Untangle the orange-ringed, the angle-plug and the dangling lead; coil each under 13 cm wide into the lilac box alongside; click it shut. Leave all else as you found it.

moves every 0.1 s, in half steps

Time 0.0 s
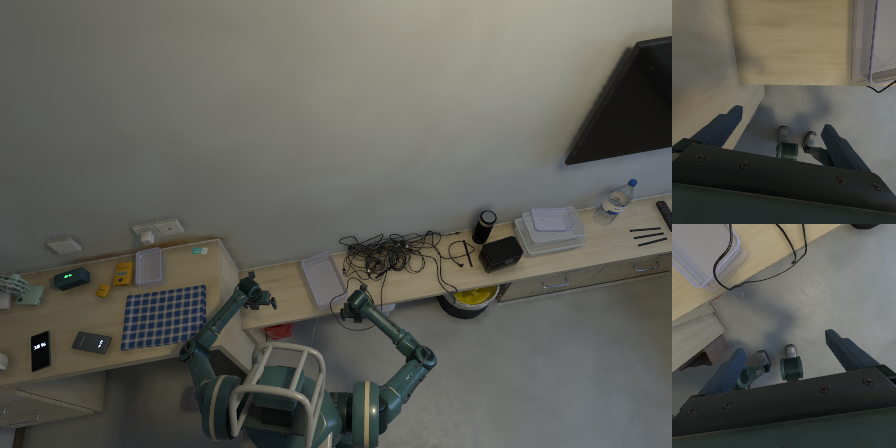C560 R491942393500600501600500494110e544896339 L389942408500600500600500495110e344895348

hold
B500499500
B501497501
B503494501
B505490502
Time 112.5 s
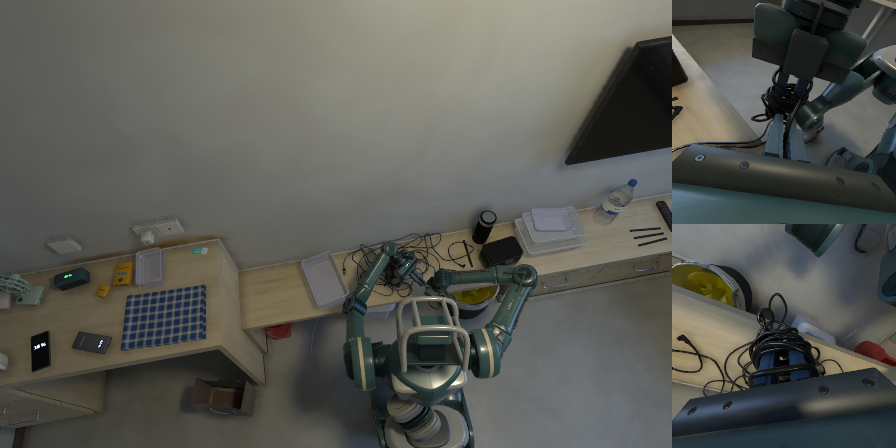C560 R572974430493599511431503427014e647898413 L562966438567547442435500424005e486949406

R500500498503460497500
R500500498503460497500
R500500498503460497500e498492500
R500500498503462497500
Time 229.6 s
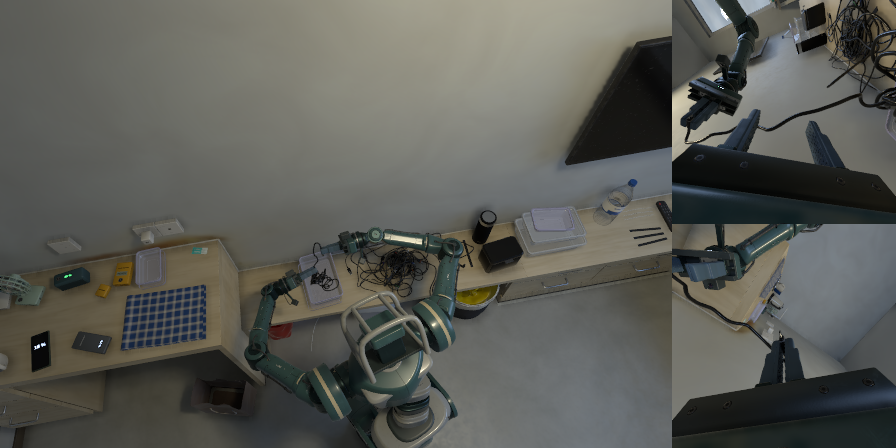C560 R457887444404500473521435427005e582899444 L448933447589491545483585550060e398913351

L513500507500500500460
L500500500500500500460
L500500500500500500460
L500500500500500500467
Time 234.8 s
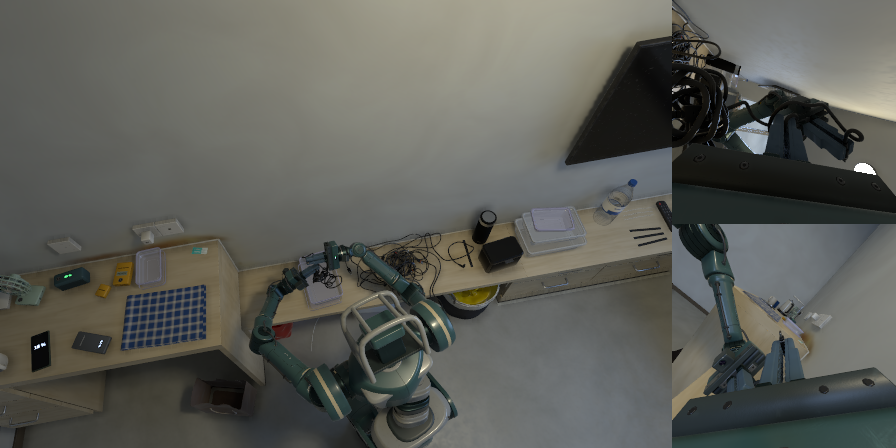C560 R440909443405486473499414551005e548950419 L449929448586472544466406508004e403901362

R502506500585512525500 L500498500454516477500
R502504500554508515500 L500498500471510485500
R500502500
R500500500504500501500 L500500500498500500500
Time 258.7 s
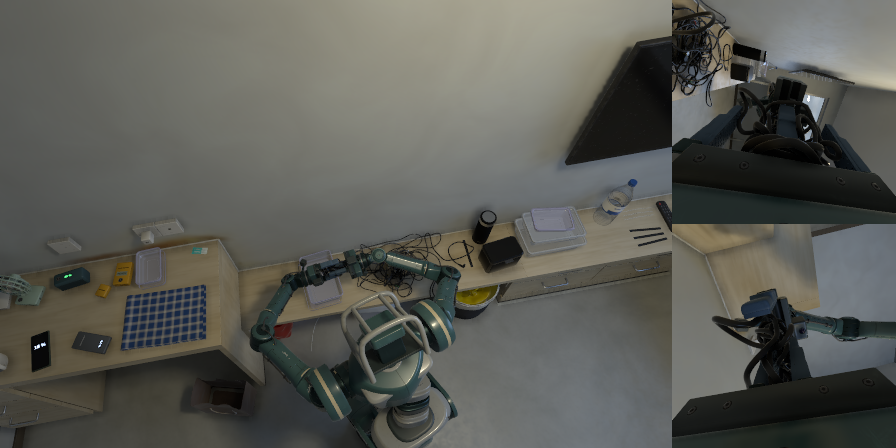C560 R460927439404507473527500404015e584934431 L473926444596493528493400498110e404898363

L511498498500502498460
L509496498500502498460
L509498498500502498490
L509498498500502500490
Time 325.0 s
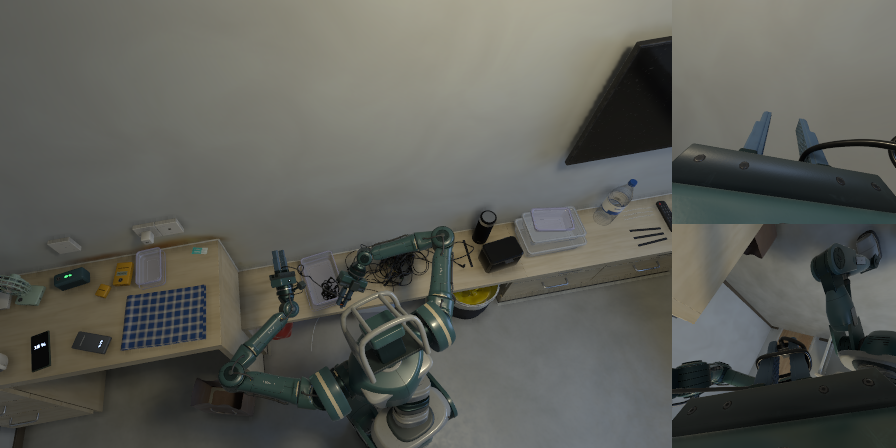C560 R473922401453558434583556490014e572879446 L418869436483460590534583544036e385881325

hold
hold
hold
hold
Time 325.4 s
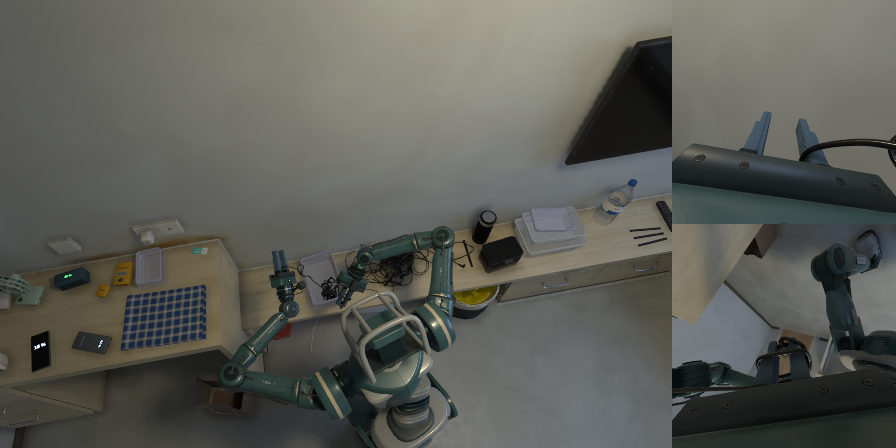C560 R473922401453558434583556490014e572879446 L418869436483460590534583544036e385881325

hold
hold
hold
R512450458480482516500e507548504 L506512508502512490500
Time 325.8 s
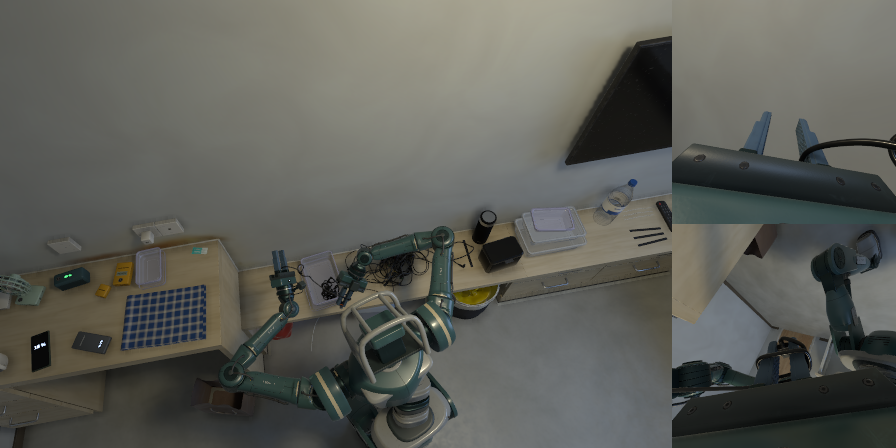C560 R473922401453558434583556490014e572879446 L418869436483460590534583544036e385881325

R524396419461466532500e509592506 L511524513502522482500
R524362417452466544500e504610501 L513530513502524476500
R516346434449474549500e484614496 L513526505504522474500
R505336462448486553500e467614490 L512524501504518474500
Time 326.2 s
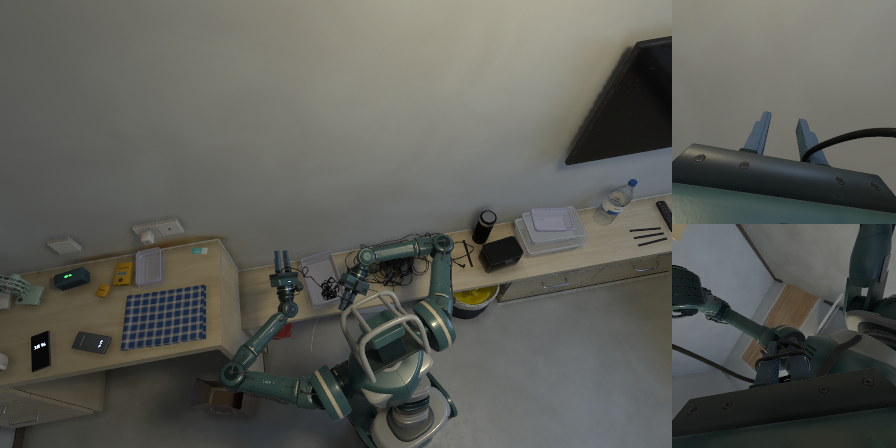C560 R477897386458523412567573487014e572898447 L421874438491459591553575539036e385886326

R495336488448498553500e451620482 L509524496502512474500
R484332517450510554500e432616473 L512514493502508474500
R474338541450520552500e416604465 L511514490502504476500
R463352569451532548500e409592458 L507512489504500476500
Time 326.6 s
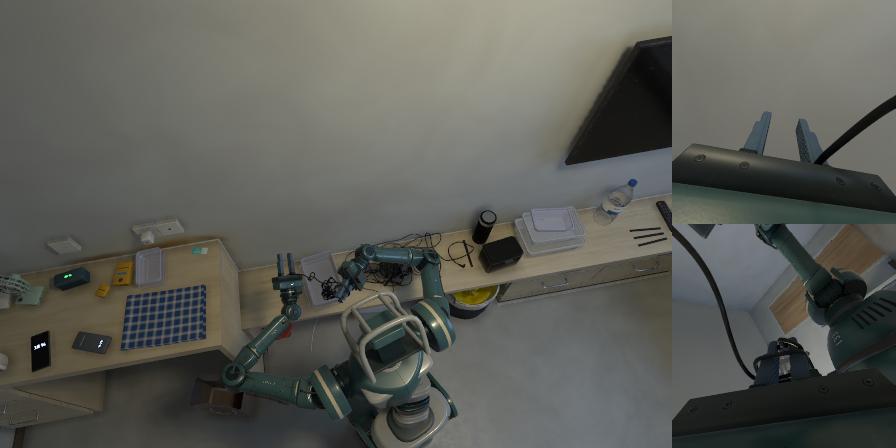C560 R474864387455477414536584459014e560921442 L423878437489460591568564536036e385890327

R455362592454544545500e405576452 L505506487504494476500
R450384615458554537500e423548463 L503500486505490479500
R445406633460560527500 L503496488504486483500
R440436646465566516500 L500494490503482488500
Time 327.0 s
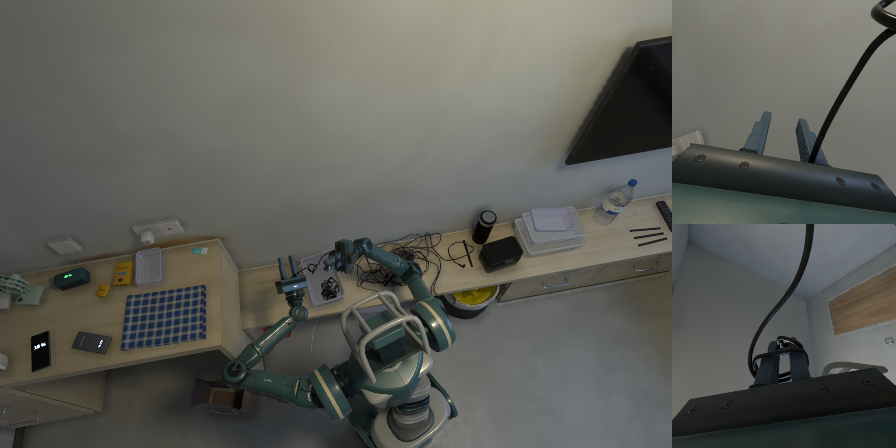C560 R464840410441441445494571430014e544930436 L423879434477460589575551543036e386892330

R445458641473564508500 L500492492502480492500
R465480594483542504500 L497496495501486496500
R486492540491518502500 L499498498500494498500
hold
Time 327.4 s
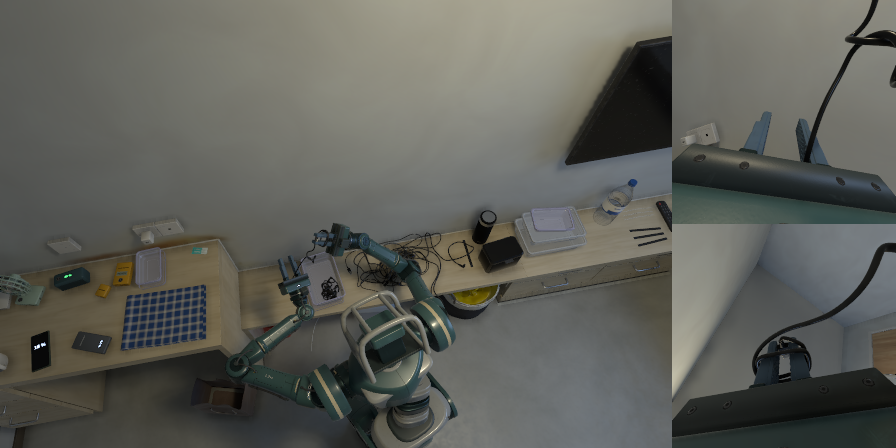C560 R457834429431433473470561427014e544928437 L423878433467460585572548550036e387893334

hold
hold
R500500500
R500500502
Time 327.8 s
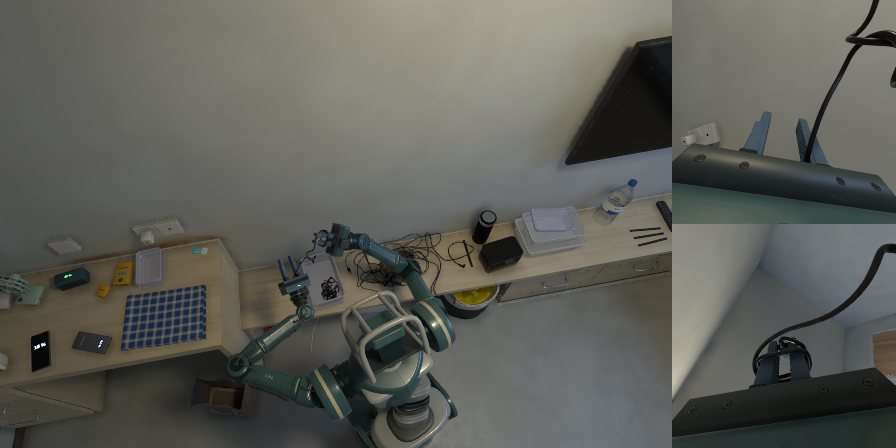C560 R457834429431433473469561427014e544928437 L423878433467460585572548550036e387893334

R482508539495518495500 L499500498500492502500
R458520597489544485500 L493500494499482504500
R450538630487558476500 L492498492496474509500e508494527
R454556631489558471500e593372551 L490498491493472513500e509488529
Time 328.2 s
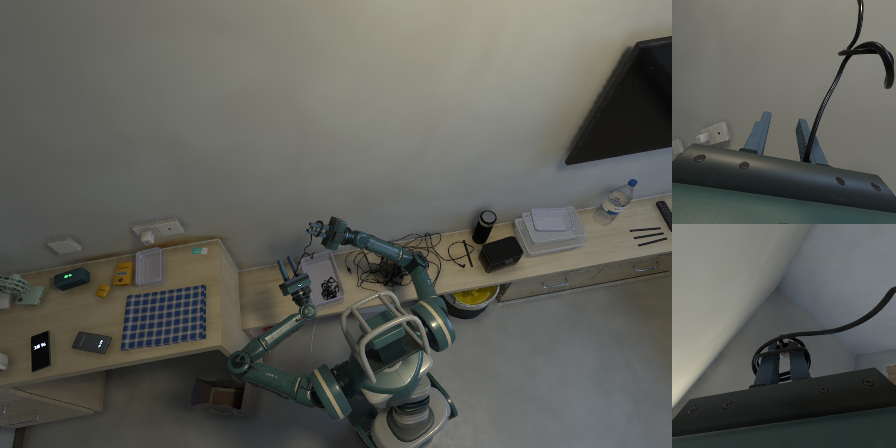C560 R450838444421439495458560432014e552918443 L422878432459460582565550557036e388893338

R462576623492554465500 L494496490492472515500e509488529
R466600613494550455500 L494498492492474517500
R476612601496544450500 L496496493490476516500
R486604575495532452500 L498496493490482514500
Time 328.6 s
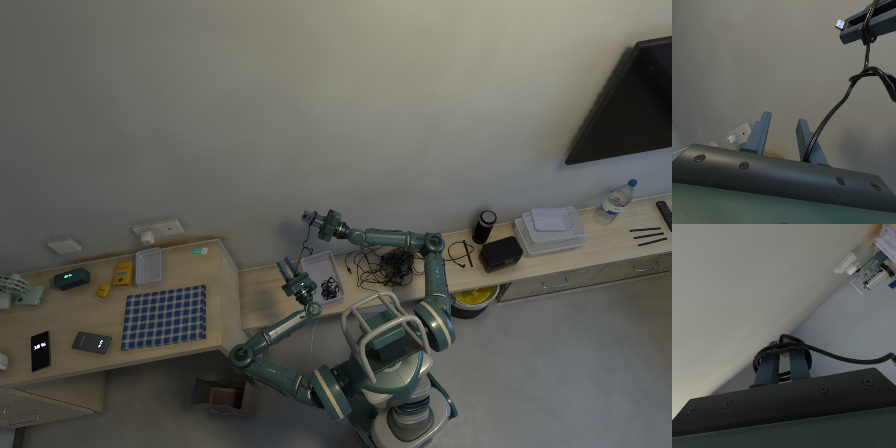C560 R443856467411463527454570445014e565892448 L421877430449459576547561564036e390890343

R493594548496522456500 L499498496491486512500
R492590533498516458500e500408490 L499498498491488512500
R494592523500510459500e488386481 L500496498491490512500
R501598515500506457500e478376470 L500498498491492512500
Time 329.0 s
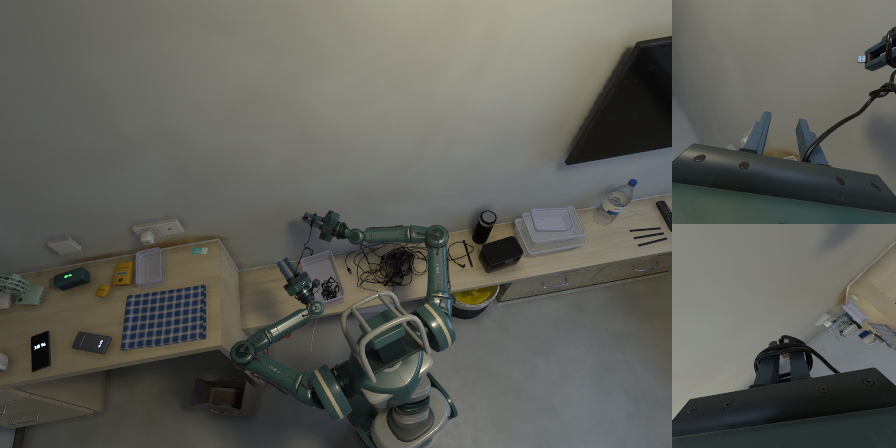C560 R441875475408491539470581449014e566873446 L421876430445460573535569564036e391889345

R506608508499504452500e464380461 L502498499491492512500
R511620497499498446500e453394456 L502498500490494514500
R522634478499490438500e451416457 L503496503488496518500
R526628469498486442500e455442466 L503496503488498518500
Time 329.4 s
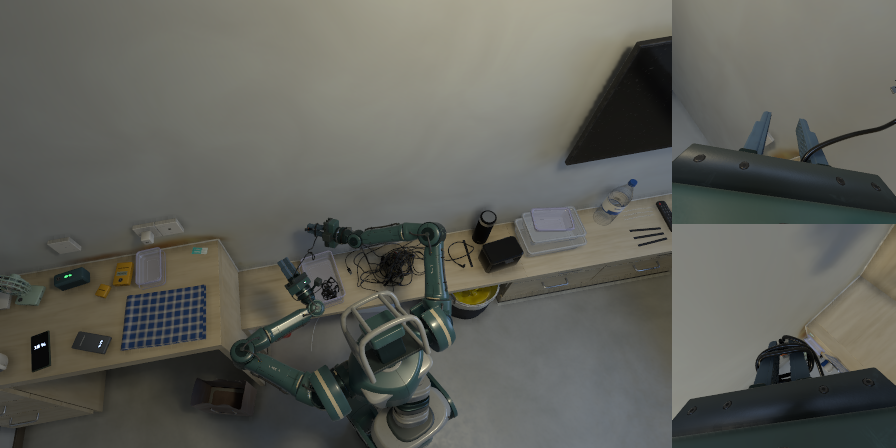C560 R443899474410525537503586449014e558852438 L421876430446459574524576560036e391886345

R517576479498492465500e472472481 L504498501
R506528493e487490493
Re498498500
hold
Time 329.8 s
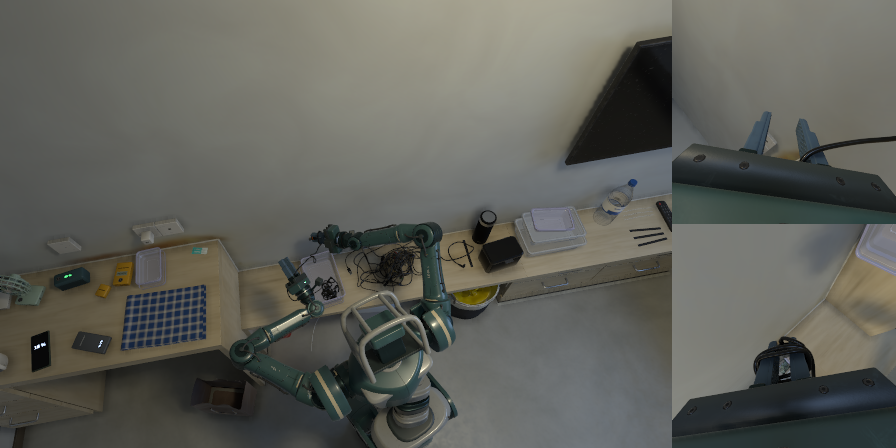C560 R445909471414539533518584448014e554848436 L422875430448459575521579558036e391885345

R500500500
hold
hold
R515548464495484478500e494492492 L503498503494502507500
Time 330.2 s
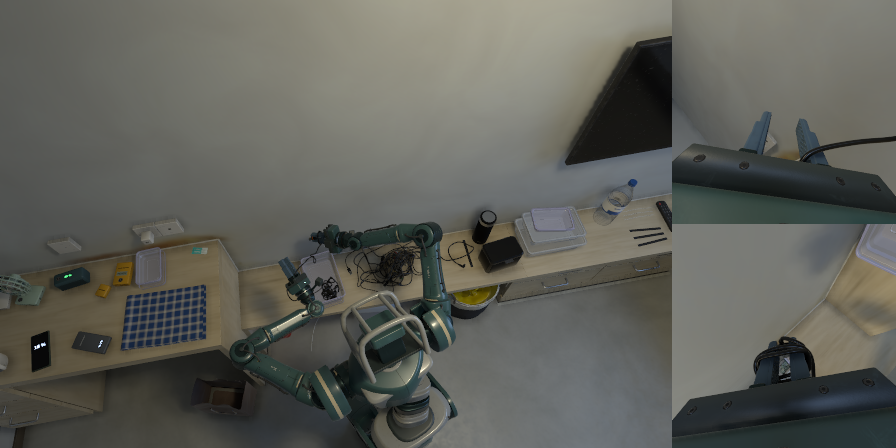C560 R445909471414539533518584448014e554848436 L422876430448459575521579558036e391885345

R532592426492468457500e492490492 L507498506490506514500
R547604400489456450500e509508506 L509498506490510516500
R550590385486450455500e533536526 L511496507490512514500
R555570373482444463500e558572543 L511498507493516511500
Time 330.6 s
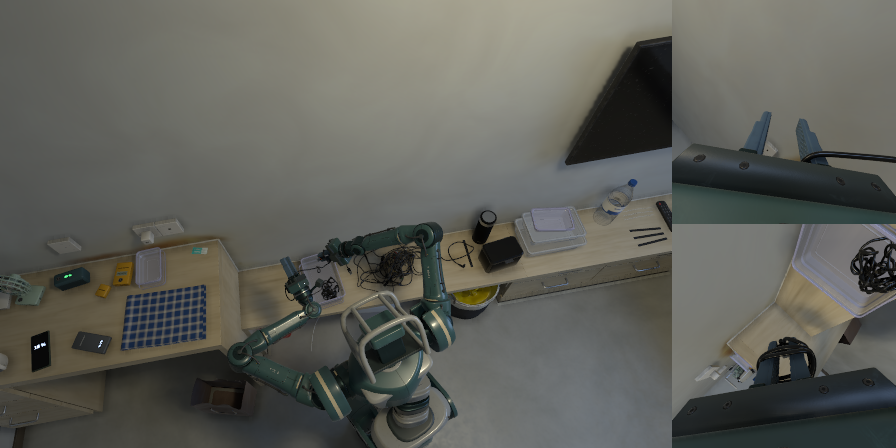C560 R452925455423563511551571452014e556850437 L423875431455459579516584552036e390883341

R557544368480442473500e565590545 L511500507496520507500
R559520360478438482500 L508500508499524504500
R555496359473438491500 L509496506500524500500
R553470358469438501500 L509500506501526494500
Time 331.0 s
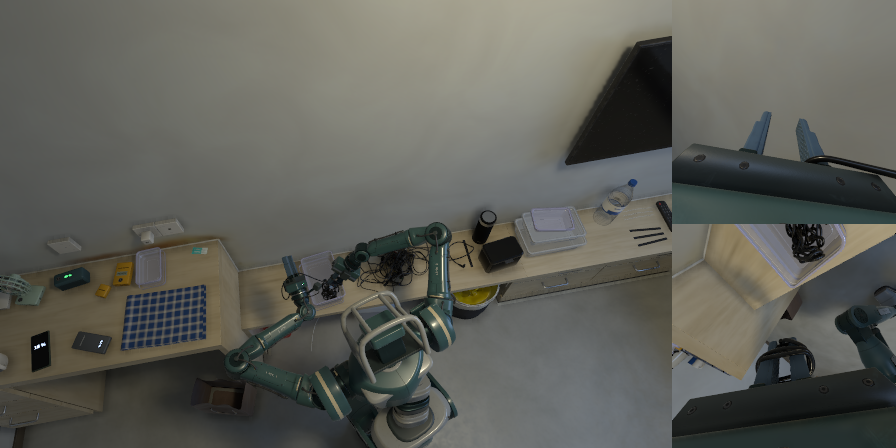C560 R464933424441574467580553473014e567866444 L425875433471459587520586547036e388883335

R549448364465440510500 L509500506502528490500e494500474
R544424371460444519500e530578513 L507502506503528486500
R537414390461452524500e522588511 L503500505504526484500
R525438432473472518500e515566506 L503502505501516488500
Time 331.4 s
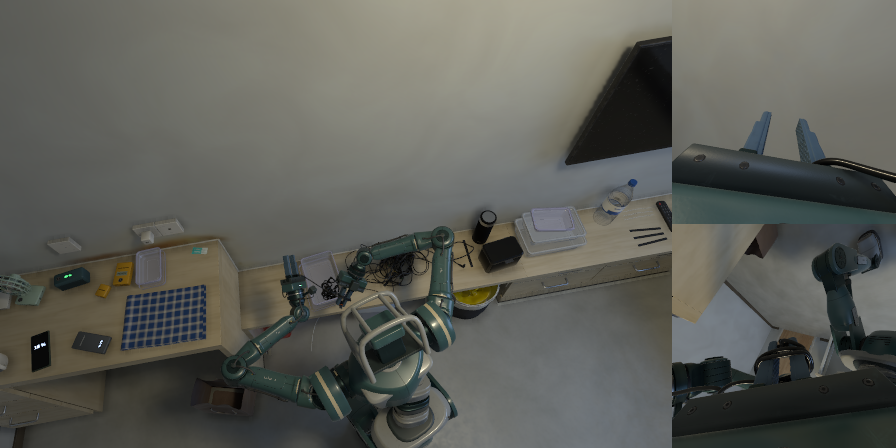C560 R473919399454555431581557491014e573881447 L427875434484459590536582544036e386883330

R511472472487488509500
hold
hold
L500500500500502500500
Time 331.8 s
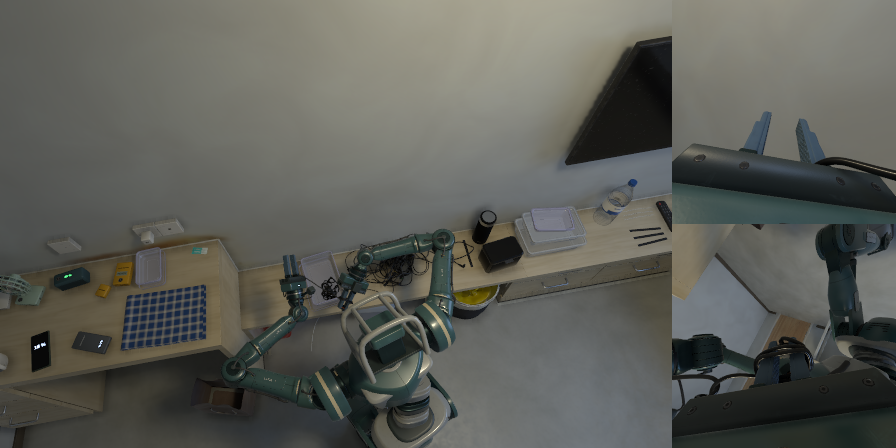C560 R475916395456550425580560493014e573885447 L427875434485460590539582543036e386884329

hold
hold
R505462479487492511500e506524501 L500500502501506494500
R514400444466478531500e500574502 L501502502502516482500e499502496
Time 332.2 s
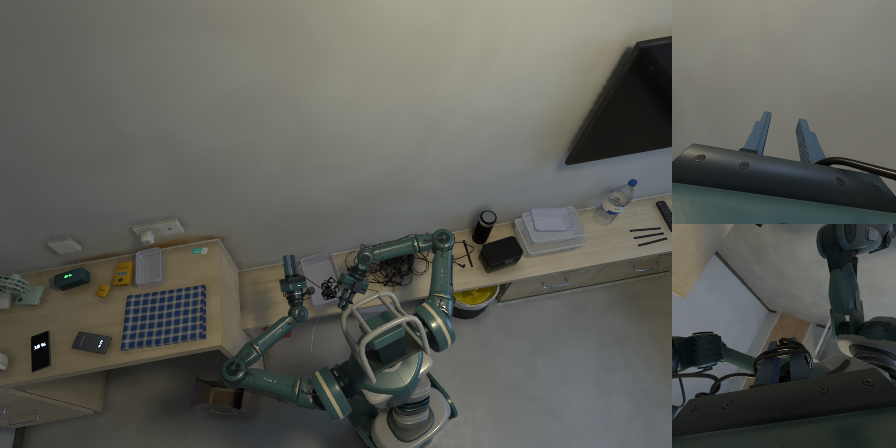C560 R475913393456546423578562492014e573887447 L427875434487460591542581542036e386884329

R514352435451474548500e490614498 L501504502504520474500
R507330452446482555500e467630490 L499504504505520472500
R496322485445496559500e447636479 L497504503503514472500
R484320515444510561500e426630468 L495504503502510474500
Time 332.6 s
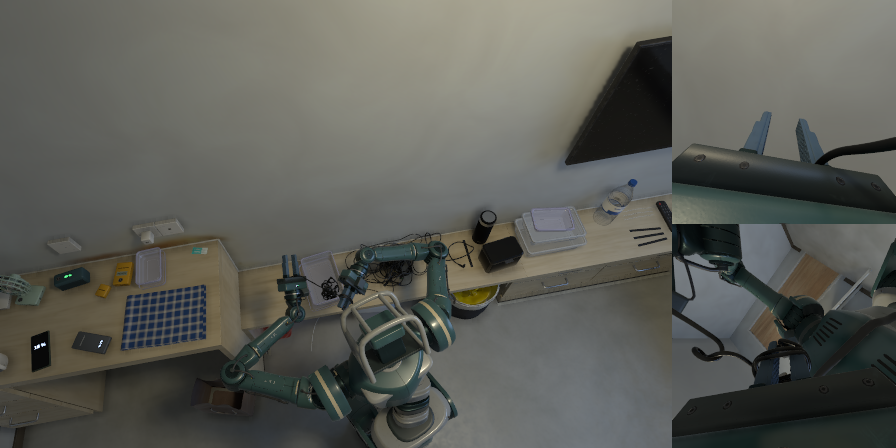C560 R476885384458507409558579479014e567911445 L427876435491459591559571538036e385886327

R472328549447524557500e407618457 L494504501502504474500
R463340575450536552500e393602447 L490506500504498474500
R454358604452548546500e401572449 L488506497504492476500
R446378629454560538500e428536466 L486506497505488479500
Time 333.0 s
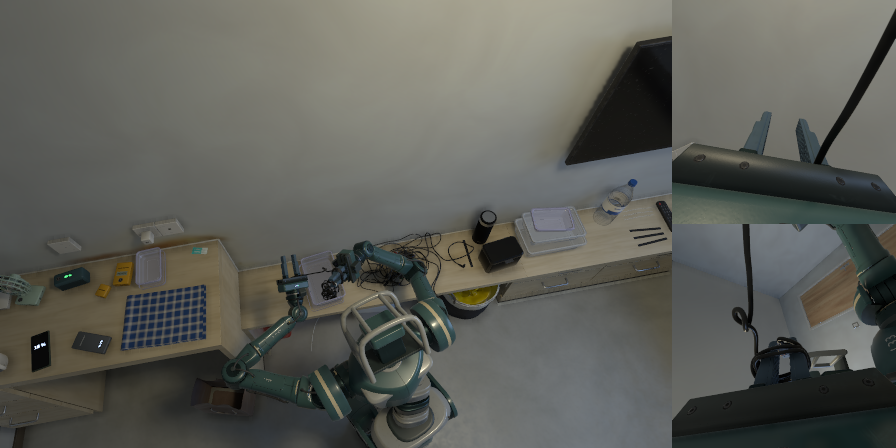C560 R469848398447454428513579440014e547930436 L426877435483460590573556539036e386889330

R440410648461568526500e465502492 L485504494504484483500
R436438662468574515500e493480511 L487504493505478489500
R453466626476558506500e504476515 L492500492503482495500
R478484565487530503500e506486510
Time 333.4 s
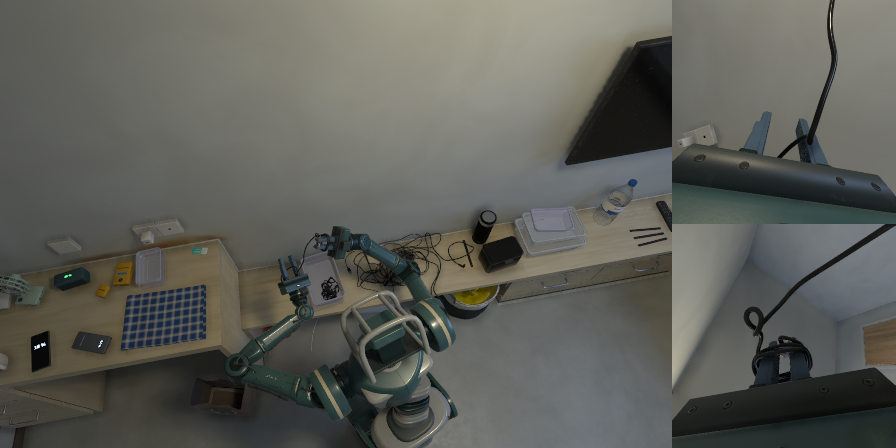C560 R458835427431434469472563427014e543929436 L423878433468460586572548550036e387891335

R494496517 L499500498
L500500500500500500500
hold
hold
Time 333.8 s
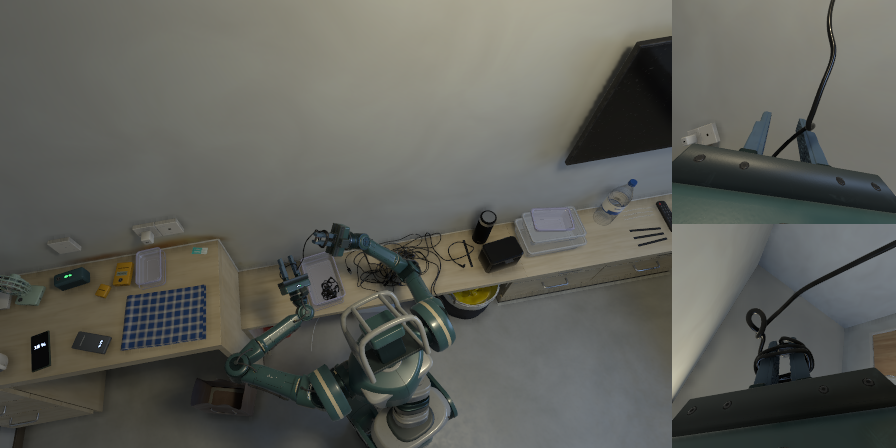C560 R457834429431433473469561427014e543928437 L423878433467460585572547550036e387891335

hold
R473512561494528492500 L497498497499488504500
R451526620486554482500 L494498492497476505500
R448546638488562474500 L492500492496472509500
